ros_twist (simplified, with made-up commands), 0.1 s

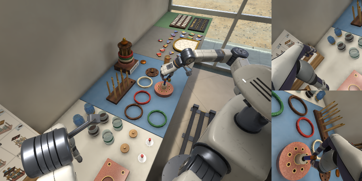R 521 -193 119, 20 -14 -97, 56 83 0, 5, tips 15 29 124, 16 53 125, 6 45 63, -10 43 56, -22 41 51. L 411 471 329, 0 0 -100, -100 0 0, 96, tips 15 12 123, 21 -106 124, 4 -106 125, -13 -107 122, -28 -104 102. Base. Camera 122 426 792, 51 -44 -74, -68 -73 -3

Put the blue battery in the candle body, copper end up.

right_twist: {linear: {x: -0.005, y: -0.005, z: -0.025}, angular: {x: -0.02, y: -0.10, z: -0.01}}
right_gripper: {position: 0.000}
right_thumb: {thumb_x: 0.000, thumb_y: 0.000, thumb_z: 0.000}
right_index: {index_x: 0.000, index_y: 0.000, index_z: 0.000}
right_middle: {middle_x: 0.000, middle_y: 0.000, middle_z: 0.000}
right_ring: {ring_x: 0.000, ring_y: 0.000, ring_z: 0.000}
right_little: {little_x: 0.000, little_y: 0.000, little_z: 0.000}
left_twist: {linear: {x: 0.000, y: 0.000, z: 0.000}, angular: {x: 0.00, y: 0.00, z: 0.00}}
left_gripper: {position: 0.096}
left_thumb: {thumb_x: 0.000, thumb_y: 0.000, thumb_z: 0.000}
left_index: {index_x: 0.000, index_y: 0.000, index_z: 0.000}
left_middle: {middle_x: 0.000, middle_y: 0.000, middle_z: 0.000}
left_ring: {ring_x: 0.000, ring_y: 0.000, ring_z: 0.000}
left_little: {little_x: 0.000, little_y: 0.000, little_z: 0.000}
cmd_vel: {linear: {x: 0.000, y: 0.000}, angular: {z: 0.00}}
